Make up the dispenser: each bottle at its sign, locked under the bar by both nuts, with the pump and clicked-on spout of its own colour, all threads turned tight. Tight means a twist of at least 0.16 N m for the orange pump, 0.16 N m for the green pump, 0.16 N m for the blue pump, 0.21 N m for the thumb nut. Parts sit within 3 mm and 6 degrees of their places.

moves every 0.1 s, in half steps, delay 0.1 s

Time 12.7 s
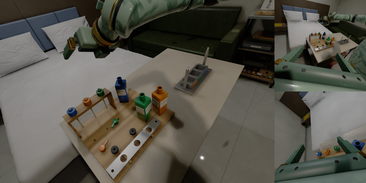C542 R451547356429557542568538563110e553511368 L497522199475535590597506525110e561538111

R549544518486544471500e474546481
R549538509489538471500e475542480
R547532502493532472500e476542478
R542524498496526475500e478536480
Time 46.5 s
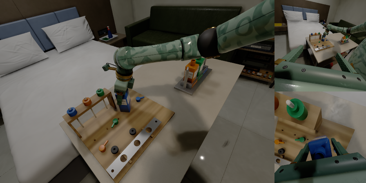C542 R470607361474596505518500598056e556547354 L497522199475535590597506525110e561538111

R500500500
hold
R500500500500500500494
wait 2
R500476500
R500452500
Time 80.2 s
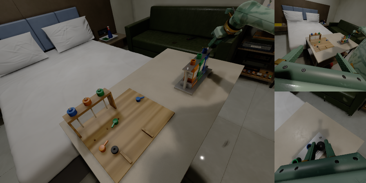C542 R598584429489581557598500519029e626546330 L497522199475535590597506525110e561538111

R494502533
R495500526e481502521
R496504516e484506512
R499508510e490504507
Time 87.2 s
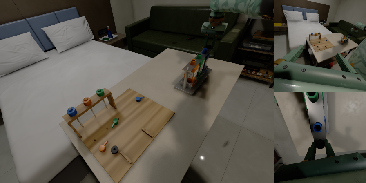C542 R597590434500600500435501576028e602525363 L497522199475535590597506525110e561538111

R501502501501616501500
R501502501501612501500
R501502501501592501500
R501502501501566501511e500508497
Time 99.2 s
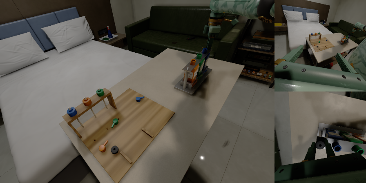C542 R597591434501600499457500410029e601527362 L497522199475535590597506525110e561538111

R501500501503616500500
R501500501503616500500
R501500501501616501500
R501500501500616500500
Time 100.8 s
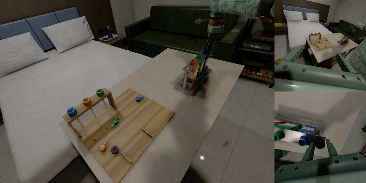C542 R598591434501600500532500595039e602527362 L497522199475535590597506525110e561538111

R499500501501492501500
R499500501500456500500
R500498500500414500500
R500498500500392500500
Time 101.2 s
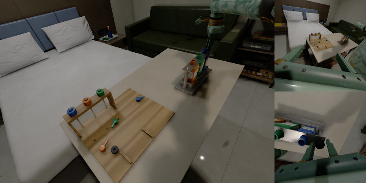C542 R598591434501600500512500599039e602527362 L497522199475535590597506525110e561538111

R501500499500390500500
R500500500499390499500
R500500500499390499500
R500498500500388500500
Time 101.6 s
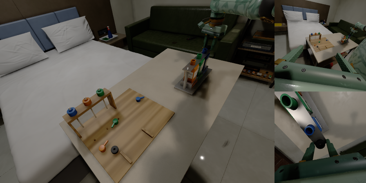C542 R598591434500600500445500584039e602527362 L497522199475535590597506525110e561538111

R501498499500388500500
R501500499500390500500
R500500500499390499500
R499500501500388497500
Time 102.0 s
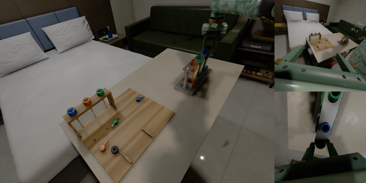C542 R598591434500600500402500518039e602527362 L497522199475535590597506525110e561538111

R500498500501388499500
R501498499500390500500
R501498499500390500500
R499500501500388500500
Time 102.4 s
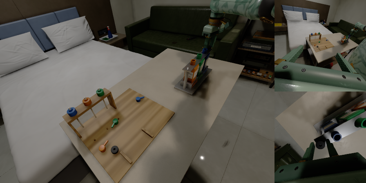C542 R598591434500600500419500442039e602527362 L497522199475535590597506525110e561538111

R500500500499388499500
R500500500500390497500
R501500499501390499500
R501500499500390500500
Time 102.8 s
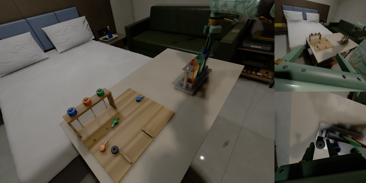C542 R597591434501600500486500401039e601527362 L497522199475535590597506525110e561538111

R501498501500388500500
R499498501500388500500
R500500500500390500500
R500500500501390499500
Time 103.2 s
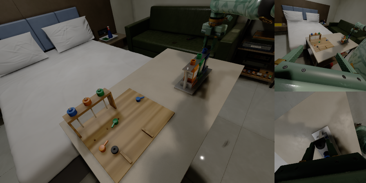C542 R598591434500600500561500421039e601527362 L497522199475535590597506525110e561538111

R501500499501390499500
R501500499499388499500
R500498500499396499500
R499498501500434500500
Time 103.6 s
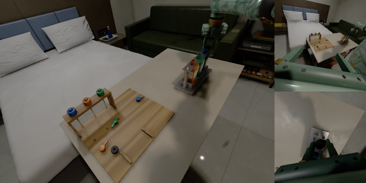C542 R598591434500600500600500499039e601527362 L497522199475535590597506525110e561538111

R501500501500474500500
hold
hold
R499500499500502500461
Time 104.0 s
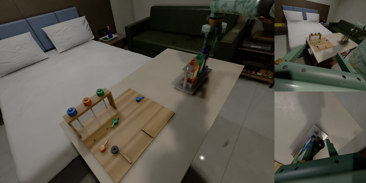C542 R598591434500600500598500519039e601527362 L497522199475535590597506525110e561538111

hold
hold
hold
R501498499500508500500
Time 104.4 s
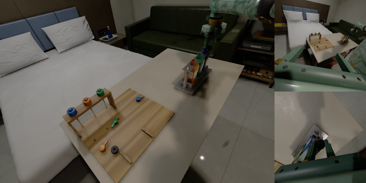C542 R597591434500600500598500519029e601527362 L497522199475535590597506525110e561538111

R501498499500546500500
R501498499501588501500
R501500499501610501500
R501500499500616500500
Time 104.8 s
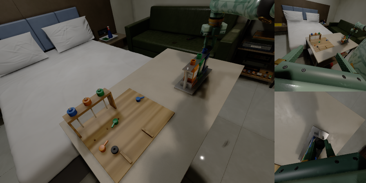C542 R597591434500600500599500487029e601527362 L497522199475535590597506525110e561538111

R501500499500616500500
R500500500501616501500
R500500500501616501500
R500500500501616501500
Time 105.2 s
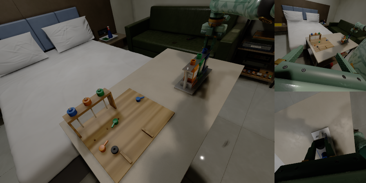C542 R598591434501600500548499412029e601527362 L497522199475535590597506525110e561538111

R500500500501616501500
R500500500501616501500
R500500500501616501500
R500500500501616501500
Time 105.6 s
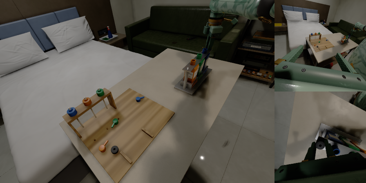C542 R598591434501600499466500406029e601527362 L497522199475535590597506525110e561538111

R501500501501616501500
R501500501503616500500
R500500503503614500500
R500500503503614500500
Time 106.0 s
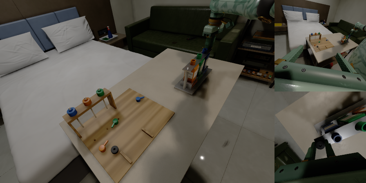C542 R597591434500600499408500462029e601527362 L497522199475535590597506525110e561538111

R501500501503616500500
R501500501501616501500
R501500501501616501500
R501500501501616501500
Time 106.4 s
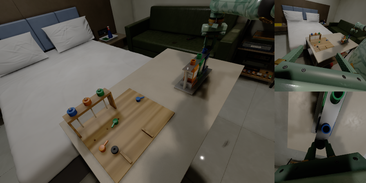C542 R597591434500600500406500533029e601527362 L497522199475535590597506525110e561538111

R501500501501616501500
R501500501501616501500
R501500501501616501500
R501500501501612501500
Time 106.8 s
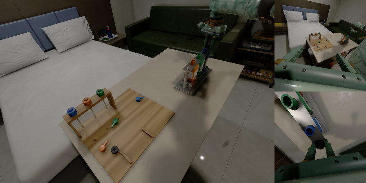C542 R597591434501600499472501596029e601527362 L497522199475535590597506525110e561538111

R503500500501592501500
R503500500501566501511
R503500500503536500500
R501498501501504499500
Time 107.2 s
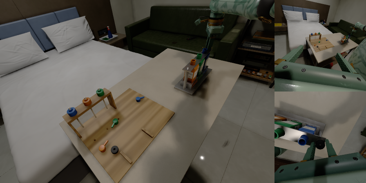C542 R598591434500600499527501596040e601527362 L497522199475535590597506525110e561538111

R500498500500456500500
R499500501500414500500
R500500500500394500500
R500498500500390500500
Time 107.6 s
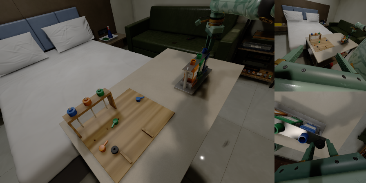C542 R598592434500600500492500600040e601527362 L497522199475535590597506525110e561538111

R500498500500390500500
R500500500500390500500
R500500500499390499500
R500500500500388497500
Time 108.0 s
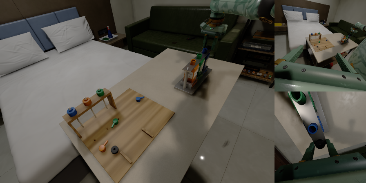C542 R598591434500600500430500571040e601527362 L497522199475535590597506525110e561538111

R500500500501388499500
R501500499500390500500
R501498499500390500500
R500498500499390499500
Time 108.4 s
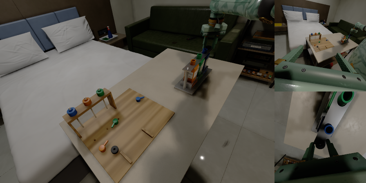C542 R598591434500600500400500499040e601527362 L497522199475535590597506525110e561538111

R500500500499390499500
R500500500500390500500
R500500500500390500500
R500498500500390500500
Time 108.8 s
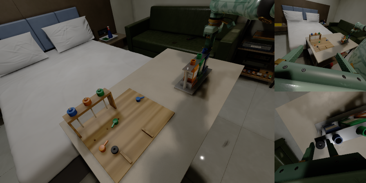C542 R598591434500600500439500421040e601527362 L497522199475535590597506525110e561538111

R500498500501388499500
R500500500501388499500
R503500500499390499500
R500500500499390499500
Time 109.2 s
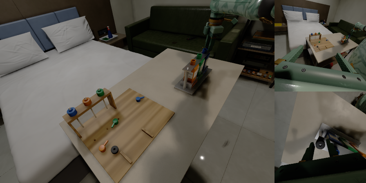C542 R598591434500600500505500400040e602527362 L497522199475535590597506525110e561538111

R500500500500390500500
R500500500500390500500
R500498500500390500500
R500498500501396499500
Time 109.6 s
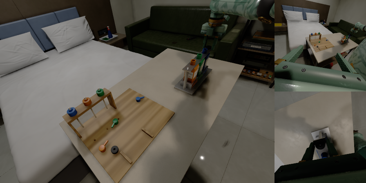C542 R598591434500600500575500433040e601527362 L497522199475535590597506525110e561538111

R500500500501434499500
R501500499500474500500
hold
hold
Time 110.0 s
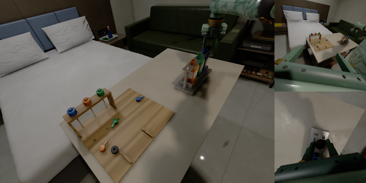C542 R598591434500600500597500478040e601527362 L497522199475535590597506525110e561538111

R500500500500502500460
hold
hold
hold
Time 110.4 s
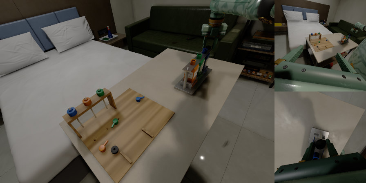C542 R598591434500600500597500477040e601527362 L497522199475535590597506525110e561538111

hold
hold
R501498501500508500500
R501498501500546500500
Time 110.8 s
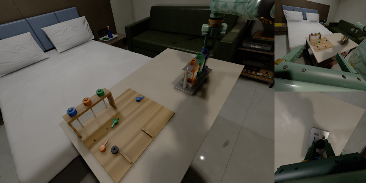C542 R597591434500600500597500476028e601527362 L497522199475535590597506525110e561538111

R501498501500588500500
R500498500500610500500
R500498500500614500500
R500498500501616501500
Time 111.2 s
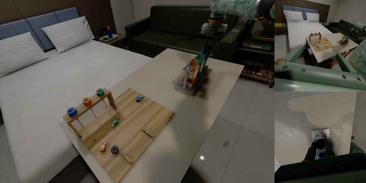C542 R597592434501600500565499424028e601527362 L497522199475535590597506525110e561538111

R501498501501616501500
R501498501501614501500
R501498501501614501500
R501498501501616501500
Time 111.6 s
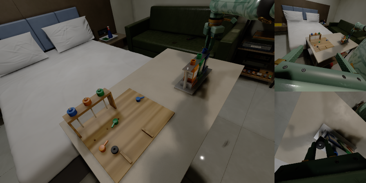C542 R597592434501600500488500401028e601527362 L497522199475535590597506525110e561538111

R501498501501616501500
R501498501501614501500
R501498501501614501500
R501500501501614501500
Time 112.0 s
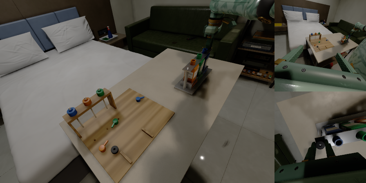C542 R597592434500600499425500434028e601527362 L497522199475535590597506525110e561538111

R501500501501614501500
R501500501500616500500
R501500501500616500500
R501500501501614501500
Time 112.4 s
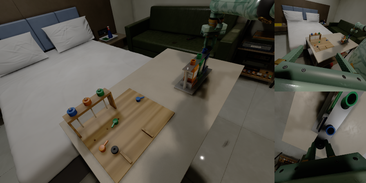C542 R597592434500600499402500521028e600527362 L497522199475535590597506525110e561538111

R501500501501614501500
R501500501501614501500
R501500501501612501500
R501500501501598501500
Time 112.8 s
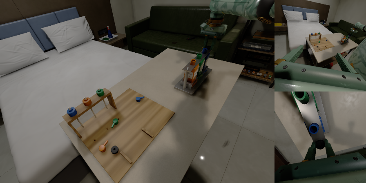C542 R597592434500600499449501586028e601527362 L497522199475535590597506525110e561538111

R501500501501580501500
R501500501503562500500
R501500501503548500500
R501500501501528501500
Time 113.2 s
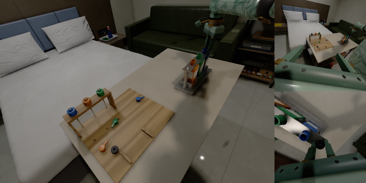C542 R597592434500600499497501600028e601527362 L497522199475535590597506525110e561538111

hold
hold
R501500501501518499500
R501500501501532499500
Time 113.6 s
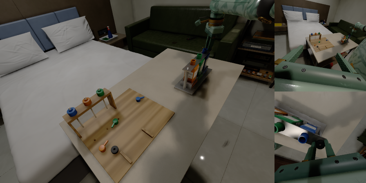C542 R597592434500600500509500600028e601527362 L497522199475535590597506525110e561538111

R501500501500526500500
hold
hold
R500500500500516500500
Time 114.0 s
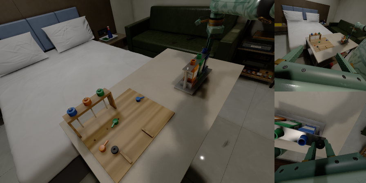C542 R598592434500600500524500597028e601527362 L497522199475535590597506525110e561538111

R500500500500528500500
R500500500501522501500
hold
R501500501500504500500
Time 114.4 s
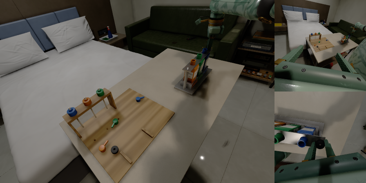C542 R598592434500600500536500593028e601527362 L497522199475535590597506525110e561538111

hold
hold
R500500500500502500514
hold
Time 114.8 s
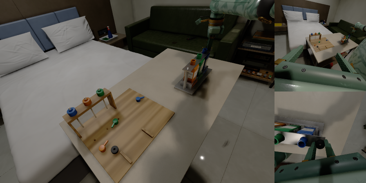C542 R598592434500600500536500593028e601527362 L497522199475535590597506525110e561538111

hold
R500498500
R500498500500492500500
R500498500500454500500
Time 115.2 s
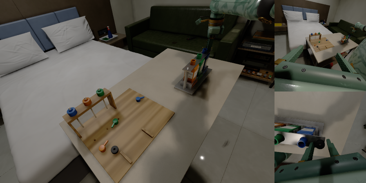C542 R598592434500600500537500593042e601527362 L497522199475535590597506525110e561538111

R500496500501414499500
R500496500501394499500
R503496500500390500500
R500496500499388499500
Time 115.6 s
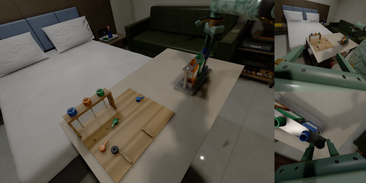C542 R598591434500600500477500597042e602527362 L497522199475535590597506525110e561538111

R500496500499388499500
R500496500500388500500
R500494500500388500500
R501496499500388500500
